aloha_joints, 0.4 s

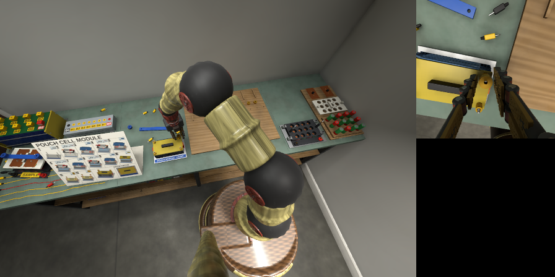R joints -35 21 37 88 0 34 -166, 495 322 98, 0 0 -100, 35 -94 0, 31. Torso joints 272. Camera 40 190 942, 45 -5 -89, -9 -100 0
[-0.605, 0.365, 0.645, 1.527, -0.002, 0.602, -2.894, 0.24, 0.272]

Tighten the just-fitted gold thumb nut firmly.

[-0.602, 0.361, 0.646, 1.531, 0.009, 0.597, -2.906, 0.13, 0.272]
